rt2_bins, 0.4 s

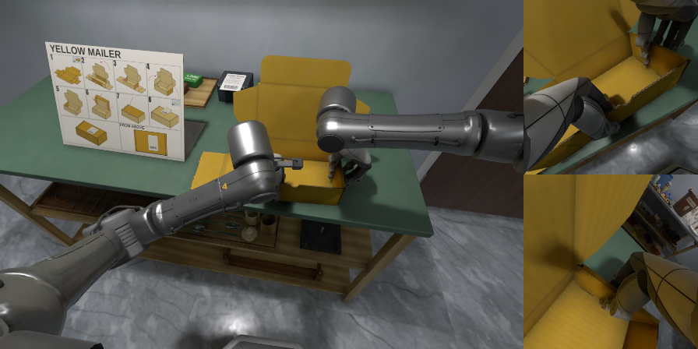R 604 -152 26, -5 22 -97, 6 -97 -23, 4, tips 15 30 133, 24 50 134, 7 50 135, -11 50 129. L 522 16 33, -22 -16 -96, -98 8 21, 4, tips 16 -36 134, 25 -56 135, 7 -56 132, -11 -55 130. Base. Camera 132 9 562, 64 8 -76, 12 -99 0

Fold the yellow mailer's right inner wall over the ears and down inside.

0 128 128 128 128 128 128 254 128 128 128 128 128 128 128 128 128 128 128 128 126 122 181 124 118 127 168 127 138 128 128 114 128 128 113 130 128 116 129 128 128 128
